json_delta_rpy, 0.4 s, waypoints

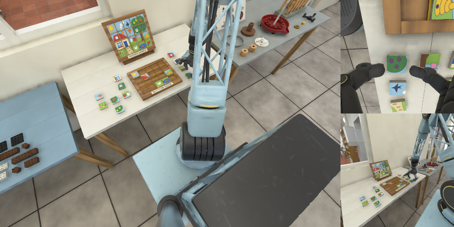R 518 -335 39, 5 1 -100, 99 -12 5, 47, tips 0 -36 158, 30 124 157, 0 34 160, -30 124 157. Camera -7 167 803, 38 -25 -89, -55 -83 0

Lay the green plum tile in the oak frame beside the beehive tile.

{"arm": {"position": {"x": -1.2, "y": -6.7, "z": -2.1}, "rotation": {"roll": -0.4, "pitch": 0.0, "yaw": 0.0}, "thumb": {"thumb_x": 0.0, "thumb_y": -0.3, "thumb_z": 0.1}, "index": {"index_x": 0.0, "index_y": 0.6, "index_z": -0.3}, "middle": {"middle_x": 0.0, "middle_y": -0.1, "middle_z": -0.1}, "ring": {"ring_x": 0.0, "ring_y": -0.2, "ring_z": 0.0}}}
